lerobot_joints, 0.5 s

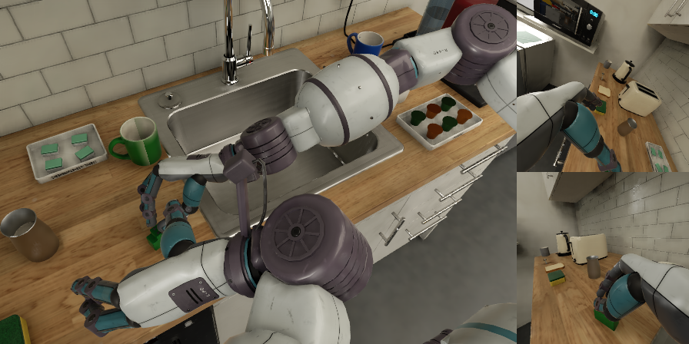R joints 142 -1 -104 92 -125 21 -79, 634 479 247, -22 63 -74, 79 57 25, 7, tips 29 46 151, 30 68 154, 6 79 155. L joints 92 105 -22 143 -116 108 -18, 497 536 425, 81 15 -56, 29 -94 17, 119, tips 21 13 152, 30 -130 154, 6 -130 154. Torso joints 278. Camera 247 518 855, 51 -34 -79, -51 -86 4
{"right_j1.pos": 142.1, "right_j2.pos": -1.1, "right_j3.pos": -103.8, "right_j4.pos": 91.5, "right_j5.pos": -125.4, "right_j6.pos": 21.1, "right_j7.pos": -78.6, "right_grip.pos": 6, "right_thumb_x.pos": 28.7, "right_thumb_y.pos": 46.5, "right_thumb_z.pos": 151.0, "right_index_x.pos": 30.2, "right_index_y.pos": 68.5, "right_index_z.pos": 153.6, "right_middle_x.pos": 5.9, "right_middle_y.pos": 78.9, "right_middle_z.pos": 154.6, "left_j1.pos": 92.2, "left_j2.pos": 104.6, "left_j3.pos": -22.3, "left_j4.pos": 142.8, "left_j5.pos": -115.6, "left_j6.pos": 107.6, "left_j7.pos": -18.5, "left_grip.pos": 100, "left_thumb_x.pos": 21.4, "left_thumb_y.pos": 13.5, "left_thumb_z.pos": 151.9, "left_index_x.pos": 29.9, "left_index_y.pos": -129.6, "left_index_z.pos": 153.6, "left_middle_x.pos": 5.8, "left_middle_y.pos": -130.1, "left_middle_z.pos": 154.5, "t1.pos": 278.0}

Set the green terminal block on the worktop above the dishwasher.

{"right_j1.pos": 142.6, "right_j2.pos": 5.0, "right_j3.pos": -100.1, "right_j4.pos": 98.2, "right_j5.pos": -123.6, "right_j6.pos": 19.9, "right_j7.pos": -77.7, "right_grip.pos": 47, "right_thumb_x.pos": 22.0, "right_thumb_y.pos": 18.4, "right_thumb_z.pos": 153.0, "right_index_x.pos": 30.2, "right_index_y.pos": 95.8, "right_index_z.pos": 154.6, "right_middle_x.pos": 5.9, "right_middle_y.pos": 98.8, "right_middle_z.pos": 154.7, "left_j1.pos": 92.2, "left_j2.pos": 104.6, "left_j3.pos": -22.4, "left_j4.pos": 142.8, "left_j5.pos": -115.7, "left_j6.pos": 107.6, "left_j7.pos": -18.4, "left_grip.pos": 100, "left_thumb_x.pos": 21.3, "left_thumb_y.pos": 13.5, "left_thumb_z.pos": 151.9, "left_index_x.pos": 29.9, "left_index_y.pos": -129.5, "left_index_z.pos": 153.6, "left_middle_x.pos": 5.8, "left_middle_y.pos": -130.0, "left_middle_z.pos": 154.5, "t1.pos": 278.7}
